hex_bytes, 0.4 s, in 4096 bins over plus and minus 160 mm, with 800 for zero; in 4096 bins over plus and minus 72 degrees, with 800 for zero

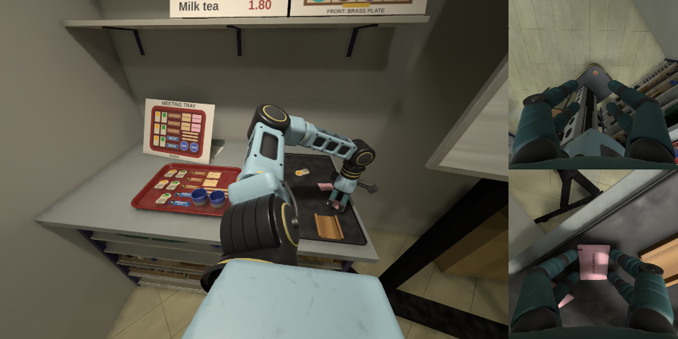R 324 495 452, 0 100 0, -62 0 -79, 42, tips 19 -29 131, 19 29 131, -19 29 131, -19 -29 131. L -247 245 -348, 0 100 0, -63 0 78, 40, tips 19 28 131, 19 -28 131, -19 -28 131, -19 28 131. Base. Head -83 37. Camera 1316, 0 60 80, 100 0 0

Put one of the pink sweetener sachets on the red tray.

800800800800800800B648008428008007BD7FF8007B8800800842800800800800800800800A4C800800800800800800800800800800800800800800800800800
